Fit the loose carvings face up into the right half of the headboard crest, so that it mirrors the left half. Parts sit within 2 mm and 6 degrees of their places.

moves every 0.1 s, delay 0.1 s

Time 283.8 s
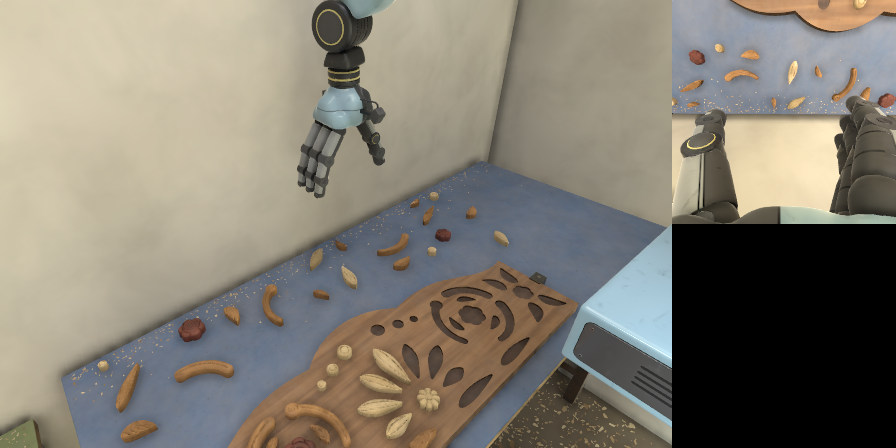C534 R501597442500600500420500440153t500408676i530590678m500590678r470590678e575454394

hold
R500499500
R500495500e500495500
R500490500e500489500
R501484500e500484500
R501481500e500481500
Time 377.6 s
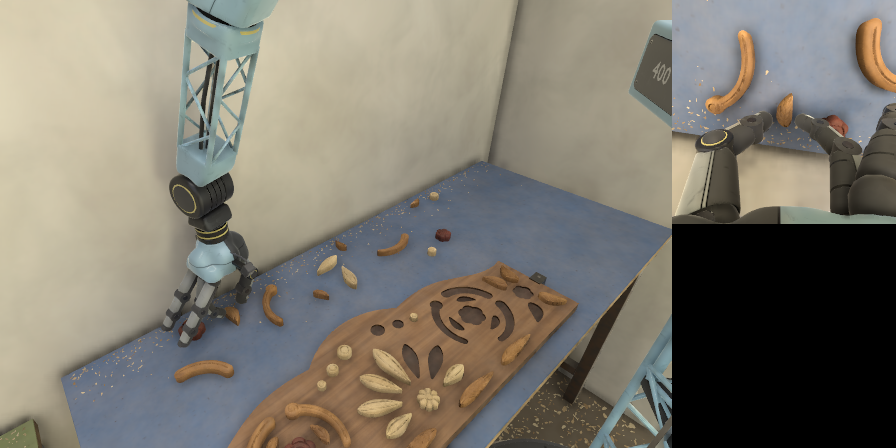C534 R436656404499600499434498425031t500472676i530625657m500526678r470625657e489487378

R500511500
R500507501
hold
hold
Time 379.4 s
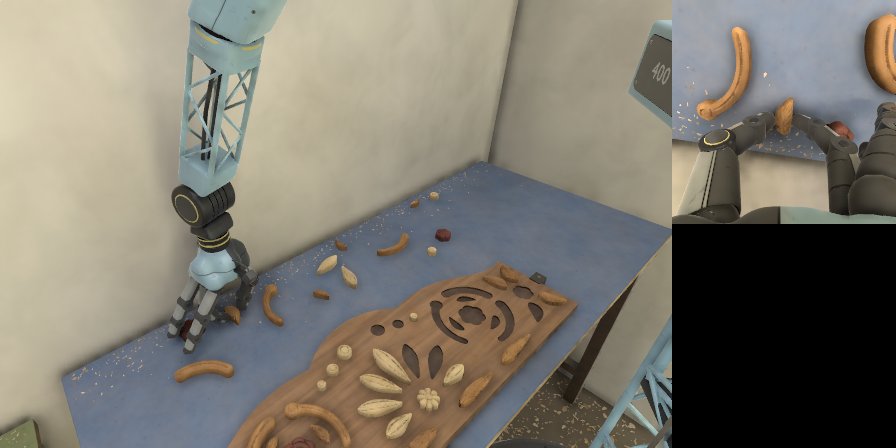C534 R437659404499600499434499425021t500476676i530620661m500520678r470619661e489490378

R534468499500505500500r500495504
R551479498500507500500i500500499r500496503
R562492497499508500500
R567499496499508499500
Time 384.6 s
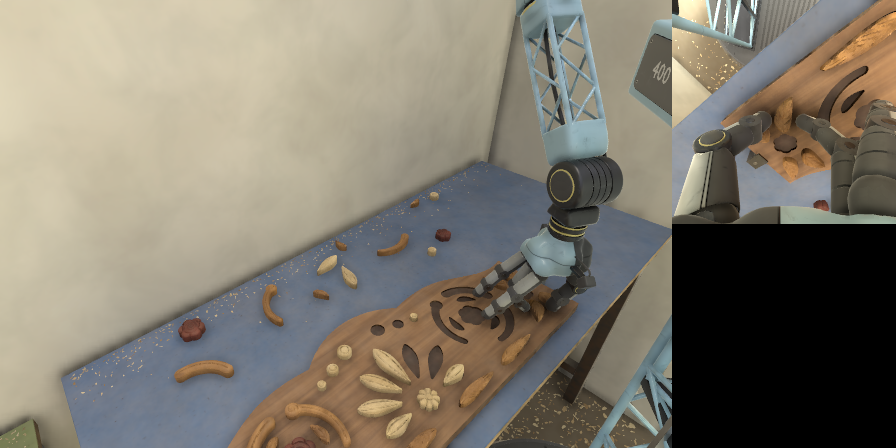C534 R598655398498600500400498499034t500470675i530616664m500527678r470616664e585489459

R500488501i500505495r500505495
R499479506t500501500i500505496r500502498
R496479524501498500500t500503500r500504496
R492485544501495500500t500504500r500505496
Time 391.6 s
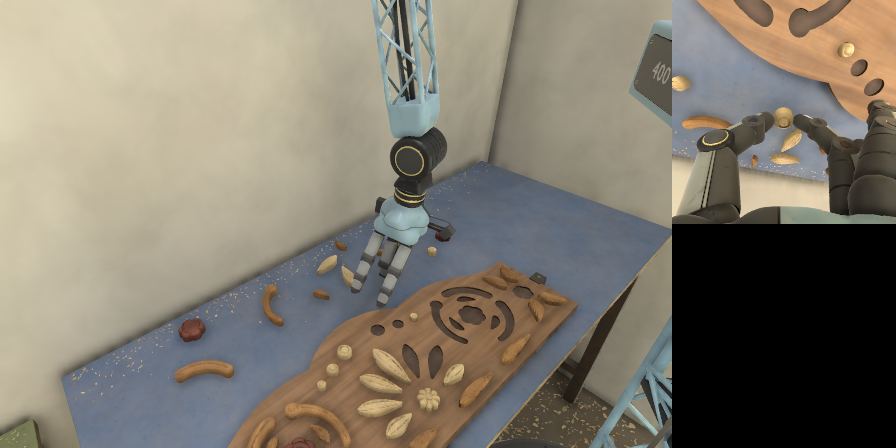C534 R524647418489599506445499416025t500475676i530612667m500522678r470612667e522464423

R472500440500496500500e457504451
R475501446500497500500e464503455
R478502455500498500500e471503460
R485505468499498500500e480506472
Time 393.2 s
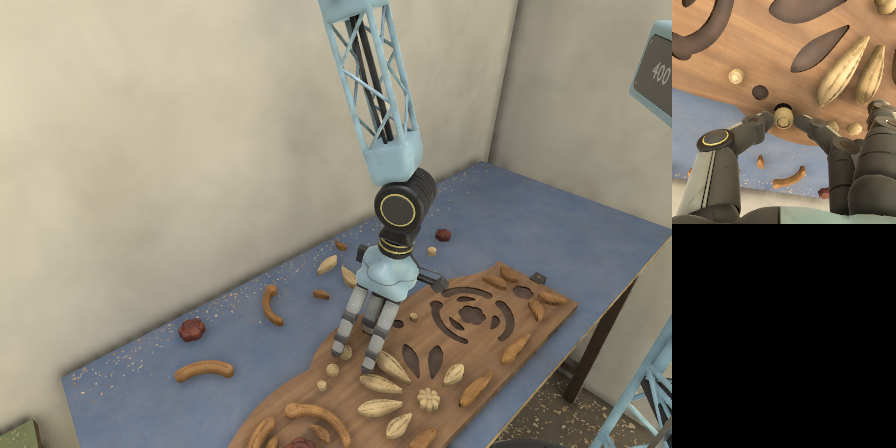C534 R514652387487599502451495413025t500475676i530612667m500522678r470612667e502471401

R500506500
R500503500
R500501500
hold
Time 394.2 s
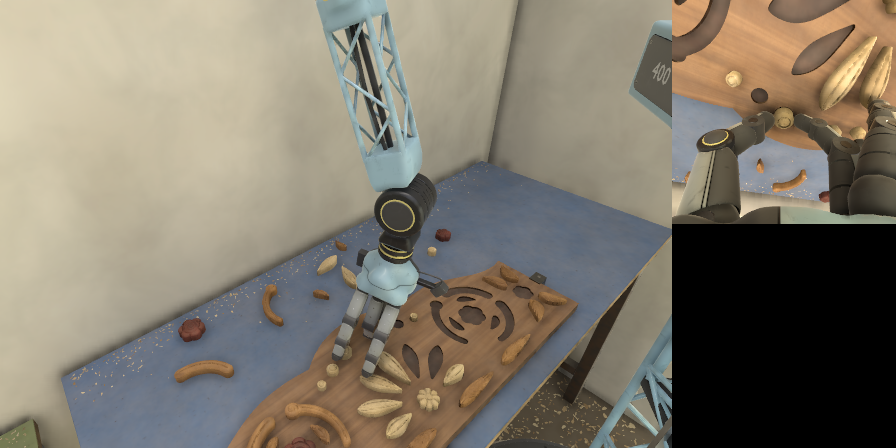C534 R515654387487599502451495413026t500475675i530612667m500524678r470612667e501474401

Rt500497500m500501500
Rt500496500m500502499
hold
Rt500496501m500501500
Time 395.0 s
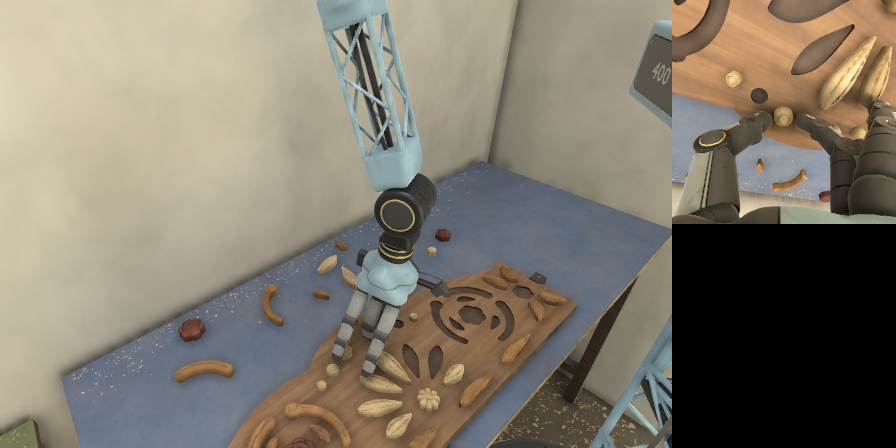C534 R515654387487599502451495413032t500471676i530612667m500526678r470612667e502473401

R478482523499496498500t500501500i500508494r500508494
R465490536499494496500i500509492r500510492
R459496544499492495500i500508494r500508493
R457499545499491495500i500505495r500505495
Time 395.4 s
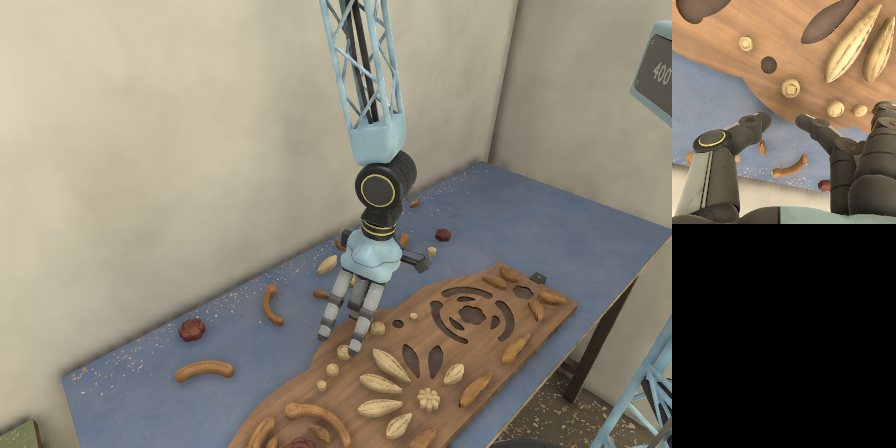C534 R506647395489599501455496411032t500471676i530619662m500526678r470619662e505463402

R458500545499490495500i500504497r500503497
R463504540499492495500
R470511532499494496500r500501500
R480517520500496498500r500501500
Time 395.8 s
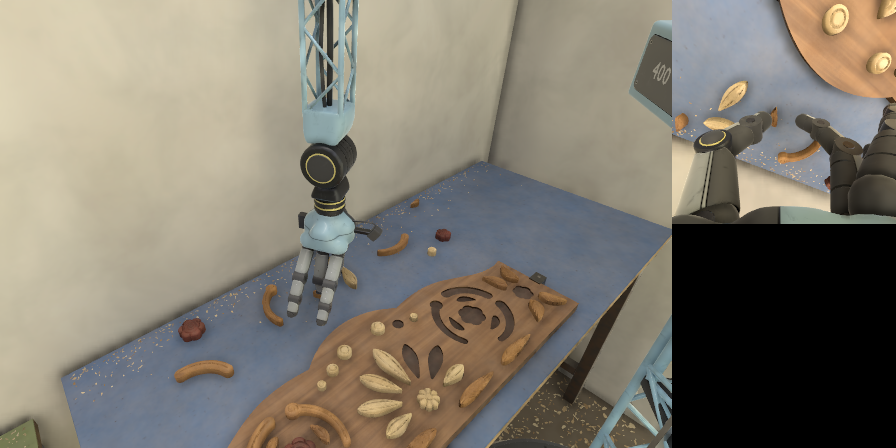C534 R489647413497600498467497406032t500471676i530625657m500526678r470623657e508464407

R491518509
R498514501500499500500
R501507499
hold
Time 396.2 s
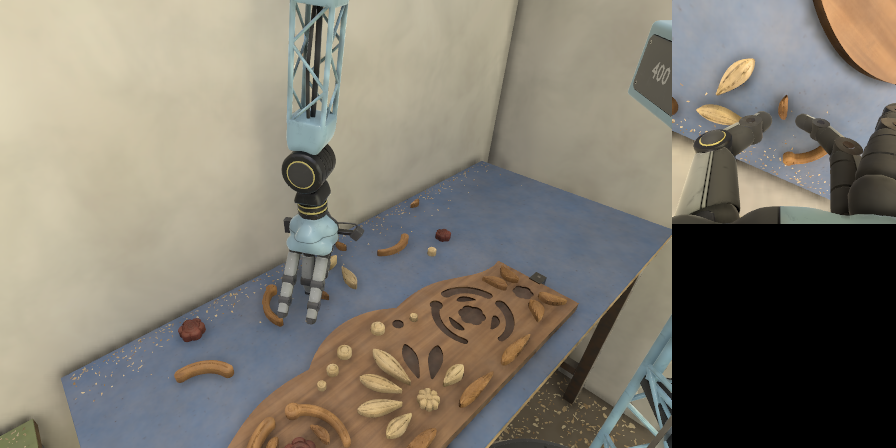C534 R484654418500600498471498404032t500471676i530625657m500526678r470625657e508472410

hold
hold
R500505500t500503500m500496500
R500510501t500501500m500498499
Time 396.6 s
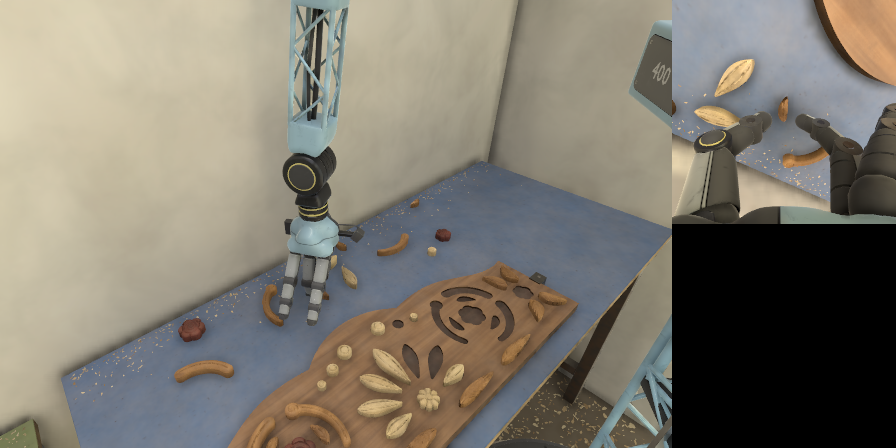C534 R484654418500600498471498404032t500471676i530625657m500526678r470625657e508473410

R501513501501501500500t500502500i500497502m500495499r500498502
R500512501t500502500i500500499m500498500r500500499
R500510499t500501500i500501499m500499500
R500507500t500502499i500498502m500497499r500499501
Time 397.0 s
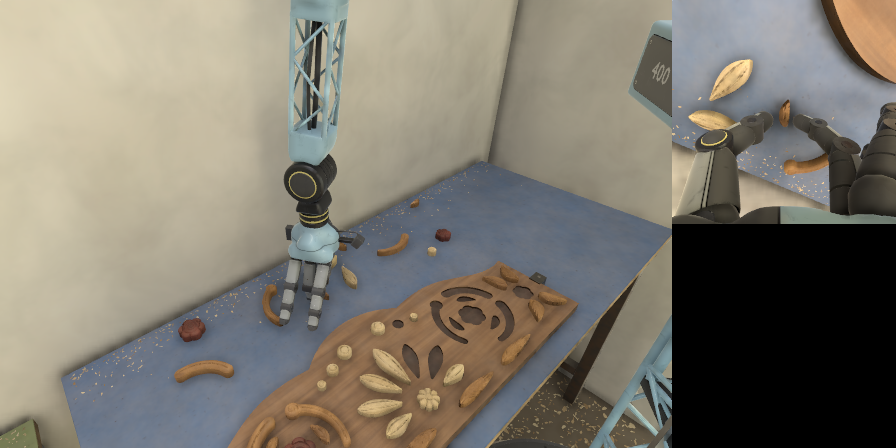C534 R484659418500600498470498405026t500473676i530622659m500522678r470623658e507477410

Rt500502500i500501499m500500501r500503497
Ri500498501m500497499r500503497
Rt500501500i500496503r500500499
Rt500502500i500495504m500496499r500499501
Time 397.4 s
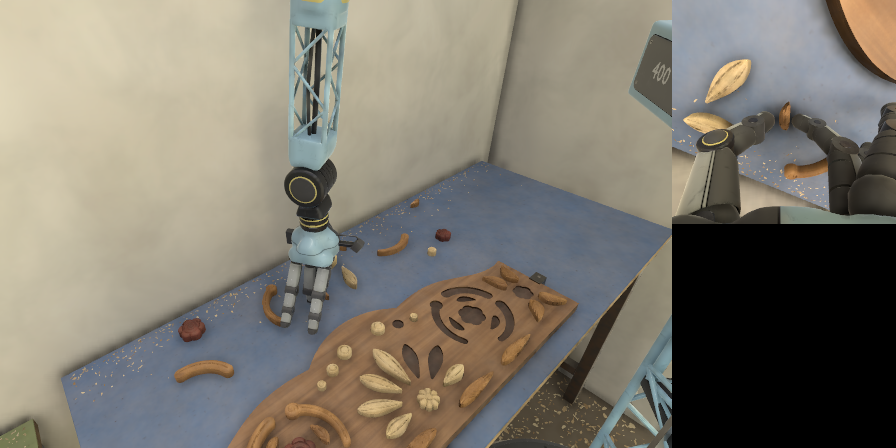C534 R484660418499600499470498405023t500475675i530623658m500521678r470621660e507479410

Rt500501501i500503498m500500501r500506495
Rt500504500m500498501
Rm500497501
Rt500505500m500496500
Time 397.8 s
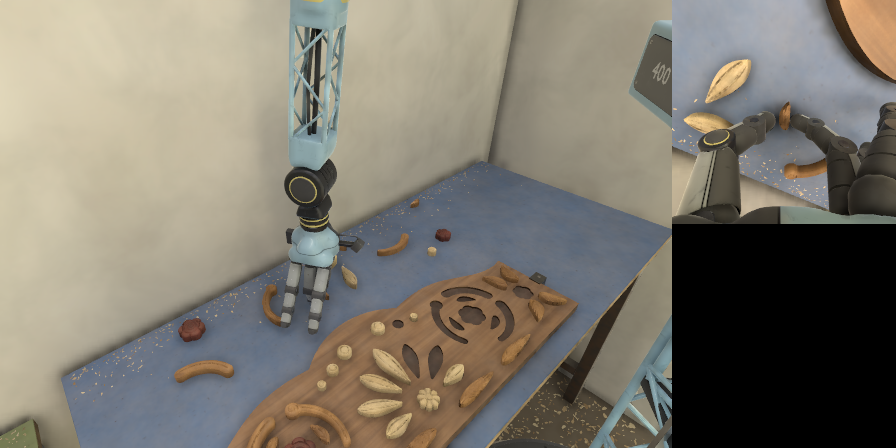C534 R484660418499600499470499405020t500476676i530624658m500519678r470622659e506479410

Rt500505500m500496500
Rm500497500
Rt500499500m500499500
Rt500502499i500497503m500496498r500499501
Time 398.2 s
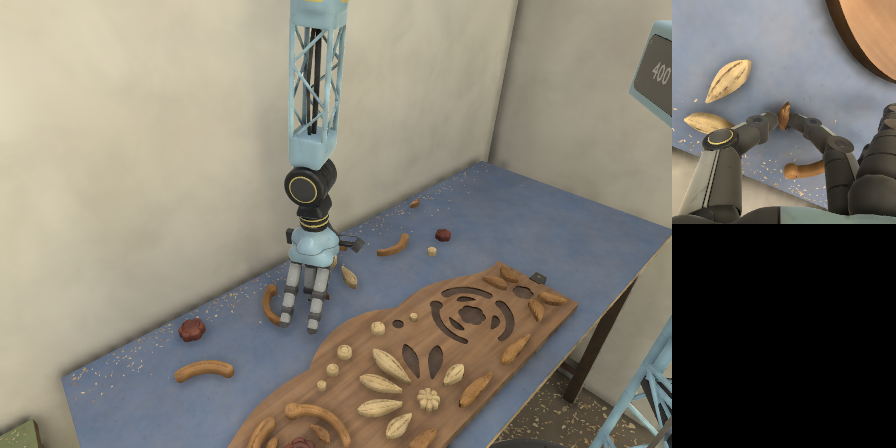C534 R484660418499600499470499405012t500480676i530625657m500516678r470624658e506479409

R500499500i500495505r500497503
R500488500t500503499i500494505m500496498r500496504
R503475499499501500500r500496504
R517466495500508501500i500497502m500497499
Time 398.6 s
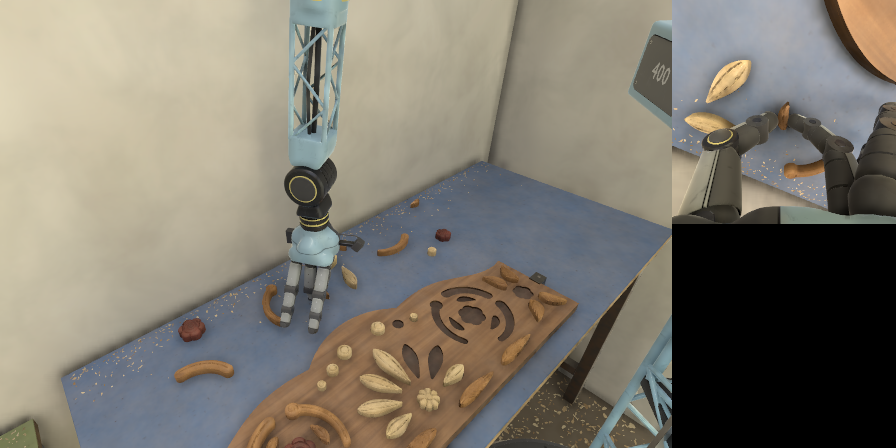C534 R484659418500600498470498405012t500480676i530621661m500515678r470622660e507477409

R536468490500517500500i500496503r500498502
R551480484500525500500i500495504
R561493481499531500500
R566500481499535500500e517497518
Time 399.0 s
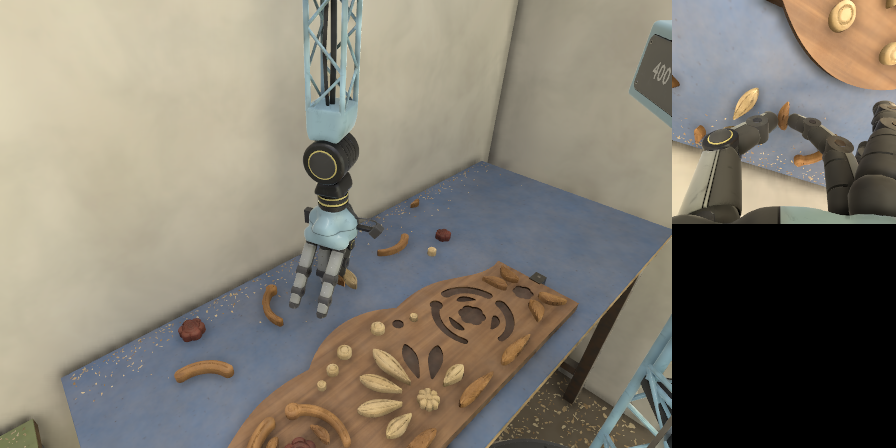C534 R496647415498600499450498413012t500480676i530616664m500515678r470619662e510463409

R566500481500538500500e523501526
R566500480500540499500e529505532
R566500480499541499500e537510538
R565501481499540500500e545514543
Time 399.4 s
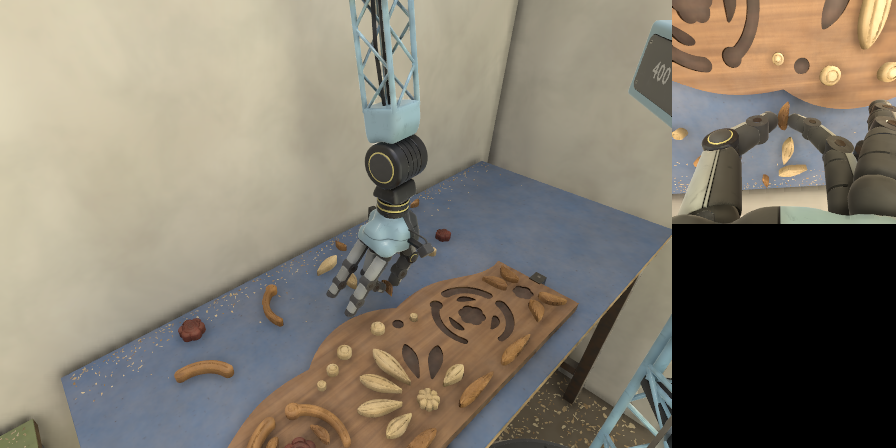C534 R524647408498600500412498452012t500480676i530613666m500515678r470617664e519463420

R564500481500538500500e545517540
R563500481500535500500e541519534
R561500480499532500500e534521526
R557501482499527500500e535522525
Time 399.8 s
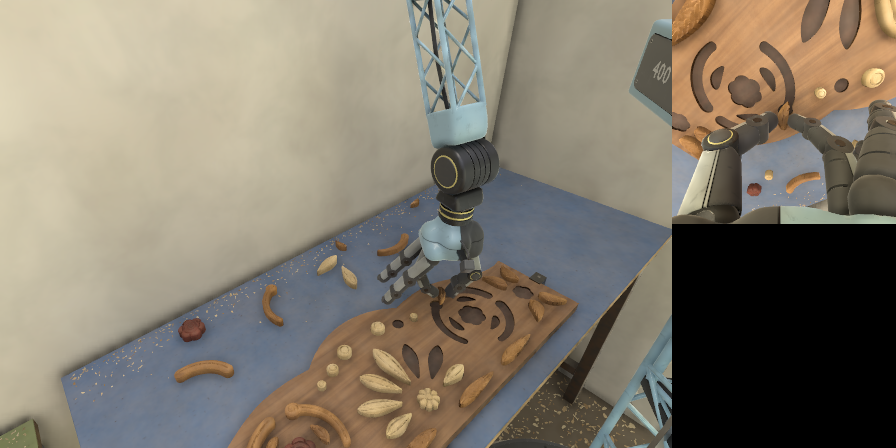C534 R551647401497600501400497506012t500480676i530613666m500515678r470617664e536470436

R552501484500521500500
R538504489500514500500
R523508493500508499500
R509507497500503499500
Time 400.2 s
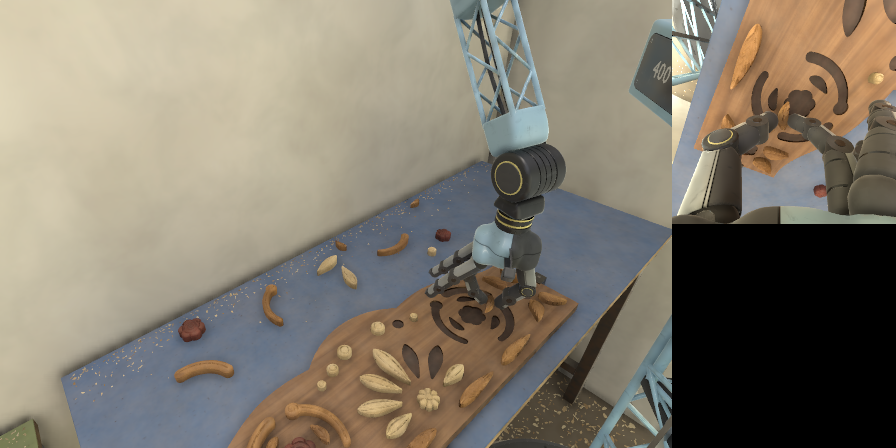C534 R573648395497600501407497537012t500480676i530613666m500515678r470617664e551479447

hold
R501500500500500500500
hold
hold
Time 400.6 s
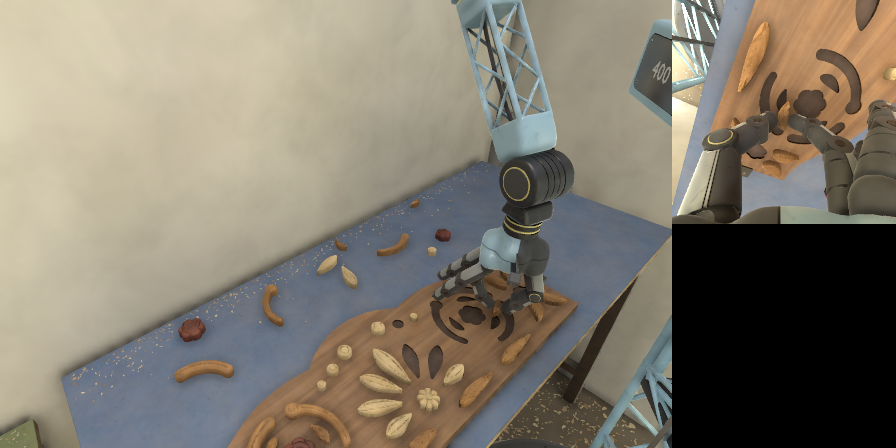C534 R575649394498600501408497540012t500480676i530613666m500515678r470617664e553482449

R499501497
R498502493500498500500
R498503492
R498505493500498500500
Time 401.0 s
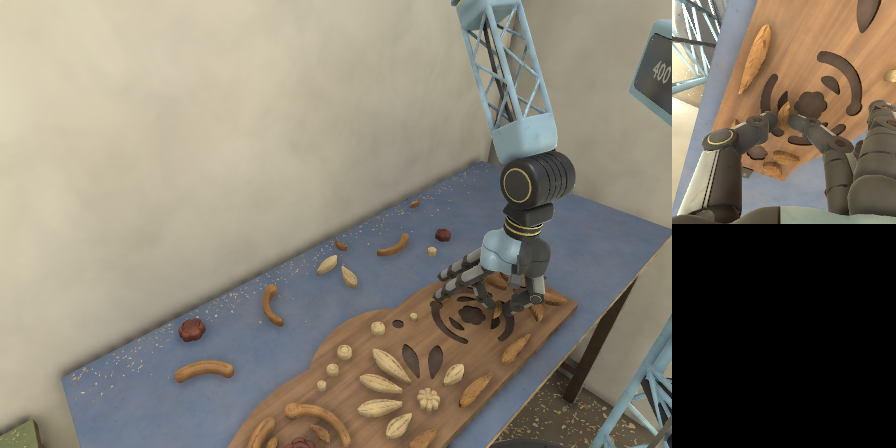C534 R575650393498600501408497539012t500480676i530613666m500515678r470617664e552483448

R499507496
R500509499
R500509500
R500507500
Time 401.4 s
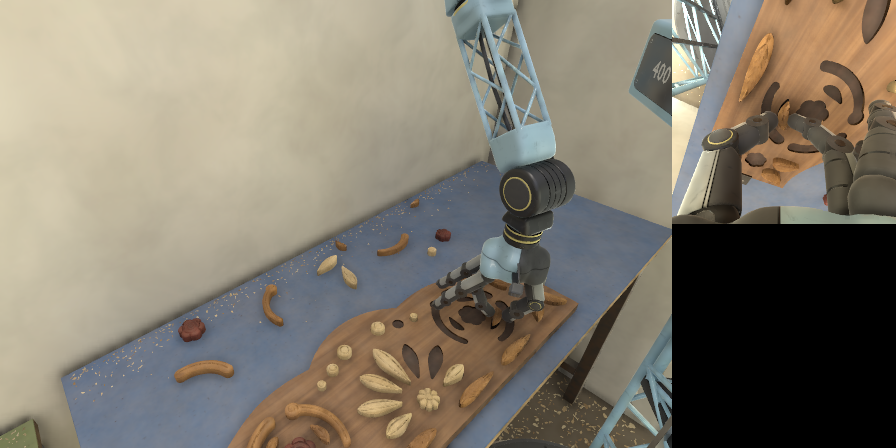C534 R574653391498600501407497537012t500480676i530613666m500515678r470617664e550487448

R500504500
hold
hold
R500500500
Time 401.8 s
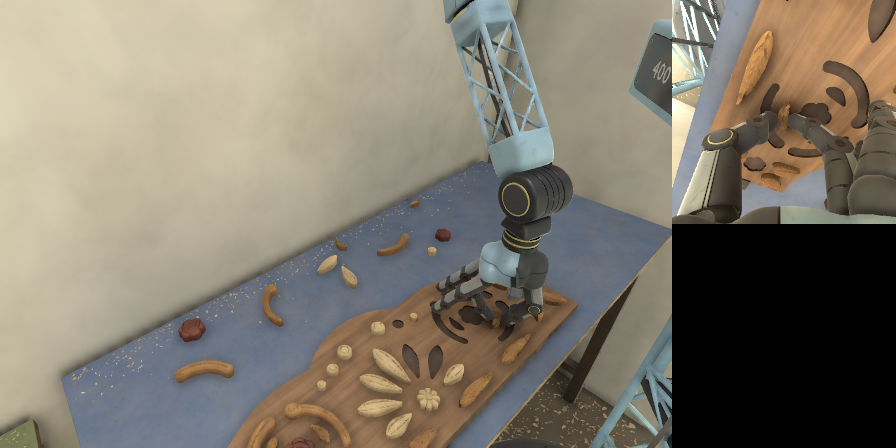C534 R574655391498600501407497537012t500480676i530613666m500515678r470617664e550489448

Rr500501499
Rt500501500m500499500
Rt500499500m500501500r500501500
Rr500501499
Rt500499500m500501500
Rt500498500m500501500
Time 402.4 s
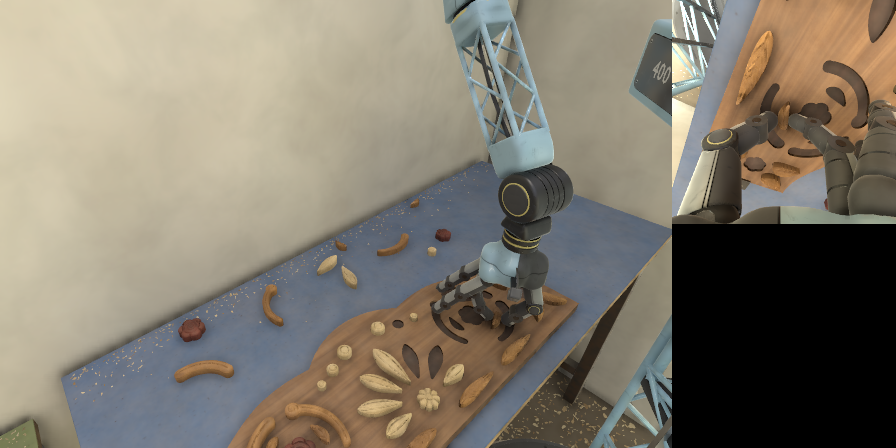C534 R574655391498600501407497537014t500479676i530613666m500516678r470615665e550489448

Rt500497500m500502500
Rt500496500i500501499m500505500r500501499
Rt500497500i500506495m500506500r500505496
Ri500509493r500507495
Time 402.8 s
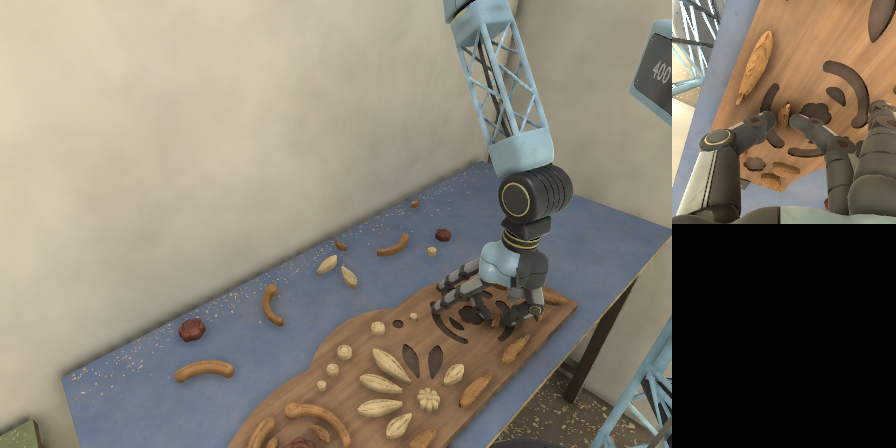C534 R574655391498600501407497537020t500476676i530614666m500519678r470616664e550489448

R500499500i500509493r500506495
R499489501i500506495r500504497
R498477505r500502498e504473499
R490477523i500501499e505459498
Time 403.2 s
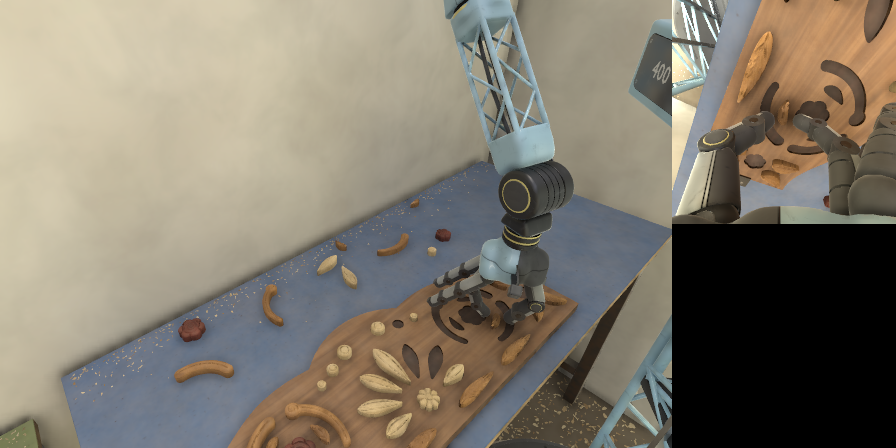C534 R574652392498600501407497537024t500475676i530623658m500522678r470622659e550487448

R481486544i500502498e504458495
R473494559e502459494
R471498563e502468494
R472499564i500503497e502475495
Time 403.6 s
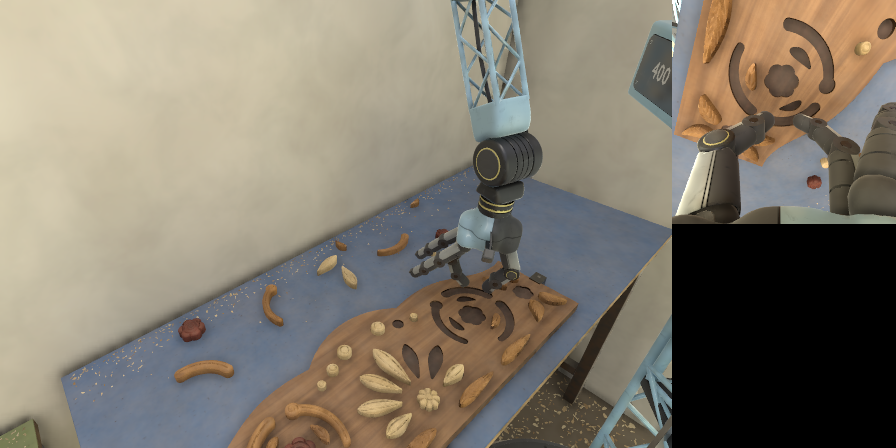C534 R565646410498600501407497537025t500475676i530622659m500523678r470624657e552471446

R472500564e501482496
R472500565e501488497
R472500564
R472500564
